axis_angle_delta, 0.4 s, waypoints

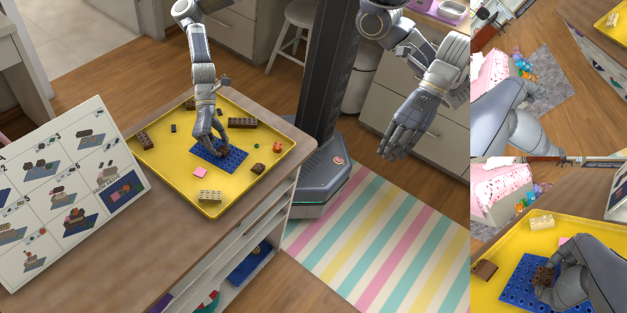R 554 35 29, -11 64 -76, 99 17 0, 15, tips 16 26 124, 15 67 125, 7 45 62, -10 42 56, -22 42 51. L 359 436 229, 0 0 -100, -100 0 0, 96, tips 15 12 123, 21 -106 124, 4 -106 125, -13 -107 122, -28 -104 102. Base. Camera 1109 572 916, -49 -42 -77, -68 73 3

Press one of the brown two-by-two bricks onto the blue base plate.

right position: -0.1 0.1 0.0; rotation: -0.78 0.62 -0.07 0.4; gripper: 1.9; thumb: 0.1 -0.3 0.0; index: 0.0 0.3 0.0; middle: 0.0 0.0 0.0; ring: 0.0 -0.1 0.0; little: 0.1 -0.1 0.1
left position: 0.1 0.1 0.1; rotation: -0.78 -0.60 -0.18 0.1
base: 0.0 -0.1 0.0
